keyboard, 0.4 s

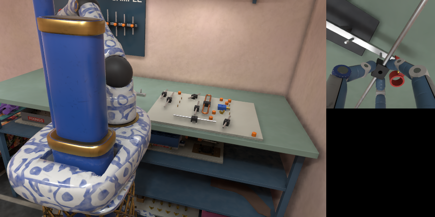R -503 360 1253, 0 100 -2, -95 1 31, 25, tips 0 -17 145, 18 10 147, -21 12 146. Base. Camera 500, 2 41 91, 100 -6 0

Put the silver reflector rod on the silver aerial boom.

> f9 s5 e1 j1 x15 index -1 1 -1
